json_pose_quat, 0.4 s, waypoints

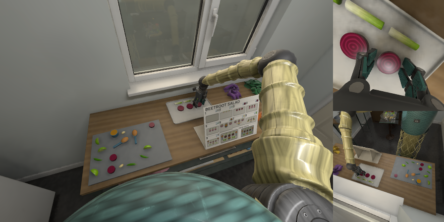R 827 -504 21, -1 0 -100, 24 -97 0, 68. Base. Head -15 48. Camera 127 -22 816, 65 -17 -74, -26 -97 0
{"arm": {"position": [0.827, -0.504, 0.021], "rotation": [0.001, -0.992, -0.123, 0.003], "gripper": 0.068}, "base": [0.000, 0.000, 0.000], "head": [-0.261, 0.838]}

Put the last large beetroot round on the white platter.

{"arm": {"position": [0.827, -0.503, 0.054]}}
